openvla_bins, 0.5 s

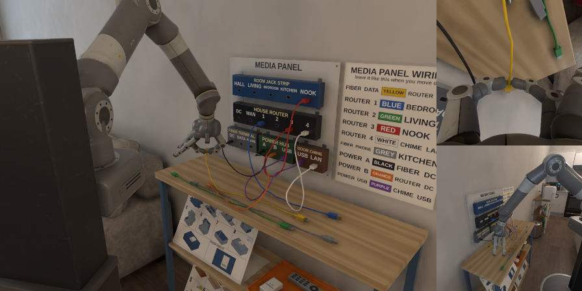R -48 29 1411, -2 77 64, -100 -1 -1, 8, tips 0 -17 158, 30 126 156, 0 14 161, -30 113 167. Base. Camera 582, -3 -95 -33

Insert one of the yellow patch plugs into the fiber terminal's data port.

153 121 117 131 197 151 0 128 128 128 128 128 128 128 128 128 128 128 128 128 128 128
